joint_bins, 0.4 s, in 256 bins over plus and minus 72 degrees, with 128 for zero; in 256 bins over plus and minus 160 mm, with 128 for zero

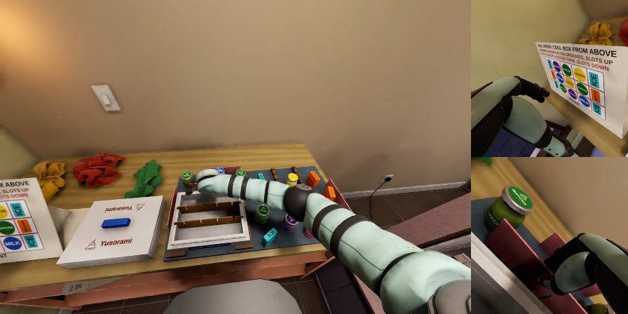R joints 61 8 -68 66 37 -80 98, 545 63 58, 11 0 -99, 99 5 10, 0, tips 13 34 103, 17 43 104, 4 43 105. L joints 74 126 -79 122 98 -92 122, 303 575 324, 0 0 -100, -26 -97 0, 81, tips 13 10 103, 18 -89 104, 3 -90 105. Torso joints 330. Base. Camera 100 -6 645, 72 -8 -69, -10 -99 1

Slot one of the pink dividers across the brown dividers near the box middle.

132 136 134 149 140 115 121 0 128 128 128 127 128 127 128 127 128 128 128 128 128 128 128 128 255 128 128 128 128 128 128 128 128 128 128 128 128 128
